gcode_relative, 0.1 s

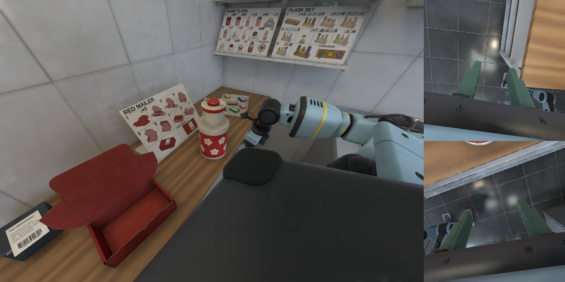R 290 -519 131, 21 0 -98, 1 -100 1, 70. L 384 405 203, 21 -1 -98, 0 -100 1, 40. Base. Head -52 41. Camera 137 -65 576, 47 -59 -66, -78 -62 0

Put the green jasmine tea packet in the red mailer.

T2 G91 G1 X0.2 Y0.3 Z-0.1
M100 (base) 0.8 -3.1 0.0
